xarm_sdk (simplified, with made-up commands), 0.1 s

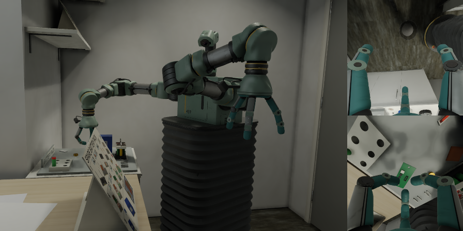R 450 -413 115, -1 0 -100, -99 11 1, 26, tips 0 -21 133, 19 11 132, -18 11 133. L 330 500 334, 0 0 -100, 0 -100 0, 142, tips 0 82 147, 71 -41 147, -71 -41 147. Base. Camera 971 996 470, -59 -79 -13, -80 60 3
right.set_servo_cartesian([449.6, -413.3, 114.8, 179.2, 0.0, -96.1])
right.set_gripper_position(158)
right.move_thumb(0.0, -21.1, 132.7)
right.move_index(18.7, 10.6, 132.3)
right.move_middle(-18.3, 10.6, 132.5)
left.set_servo_cartesian([330.2, 500.3, 333.7, -179.9, 0.1, 0.0])
left.set_gripper_position(850)
left.move_thumb(0.0, 82.0, 146.6)
left.move_index(71.1, -41.0, 146.5)
left.move_middle(-71.1, -41.0, 146.5)
base.move(0.0, 0.0, 0.0)

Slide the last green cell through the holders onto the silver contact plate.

right.set_servo_cartesian([539.0, -403.4, 113.1, 179.9, 0.1, -96.8])
right.set_gripper_position(156)
right.move_thumb(0.0, -21.1, 132.3)
right.move_index(18.7, 10.7, 132.3)
right.move_middle(-18.5, 10.6, 132.5)
left.set_servo_cartesian([330.5, 500.1, 333.7, -179.9, 0.0, 0.0])
